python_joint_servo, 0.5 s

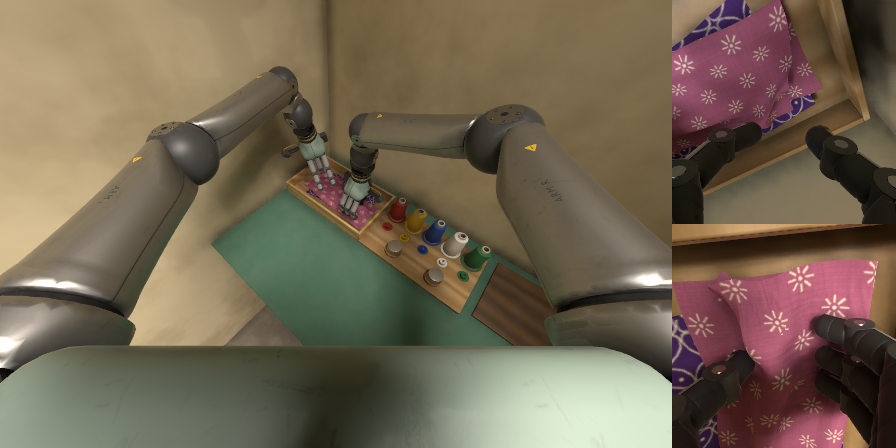R joints 90 8 -116 62 -66 13 9, 616 -70 832, -2 2 -100, -74 67 3, 41, tips 0 -30 145, 23 29 147, 0 29 146, -23 29 146. L joints 83 7 -81 39 -70 -10 -46, 751 60 915, 27 -17 -95, 93 30 21, 30, tips 0 24 145, 23 -103 129, 0 -23 147, -23 -103 129. Torso joints 743. Base. Head 0 56. Camera 125 0 1460, 56 0 -83, 0 -100 0
right.servo_j([1.571, 0.131, -2.030, 1.083, -1.147, 0.232, 0.159])
right.gripper.move(0.041)
right.move_thumb(0.000, -0.030, 0.145)
right.move_index(0.023, 0.029, 0.147)
right.move_middle(0.000, 0.029, 0.146)
right.move_ring(-0.023, 0.029, 0.146)
left.servo_j([1.442, 0.117, -1.415, 0.676, -1.228, -0.172, -0.799])
left.gripper.move(0.030)
left.move_thumb(0.000, 0.024, 0.145)
left.move_index(0.023, -0.103, 0.129)
left.move_middle(0.000, -0.023, 0.147)
left.move_ring(-0.023, -0.103, 0.129)
torso.move(0.743)
base.move(0.000, 0.000, 0.000)
head.move(0.001, 0.977)

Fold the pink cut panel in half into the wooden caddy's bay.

right.servo_j([1.571, 0.127, -2.036, 1.072, -1.147, 0.228, 0.153])
right.gripper.move(0.061)
right.move_thumb(0.000, -0.042, 0.145)
right.move_index(0.023, 0.039, 0.147)
right.move_middle(0.000, 0.039, 0.146)
right.move_ring(-0.023, 0.039, 0.146)
left.move_thumb(0.000, 0.025, 0.145)
